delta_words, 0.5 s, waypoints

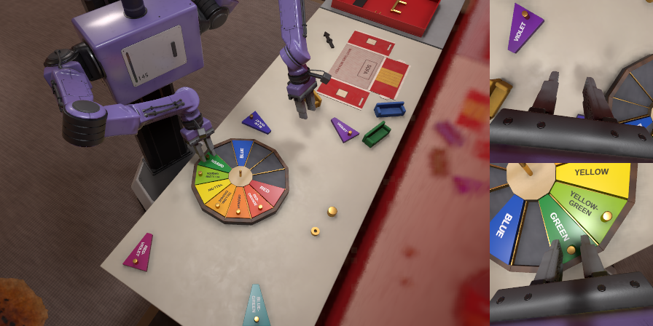R -126 972 663, 27 90 -33, -78 1 -62, 29. L 215 875 778, 29 92 -25, -65 0 -76, 38. Base. Camera 1029, 0 84 54, 100 0 0

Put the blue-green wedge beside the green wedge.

R left 50 up 54 near 88 cw 18 L right 0 B500500500
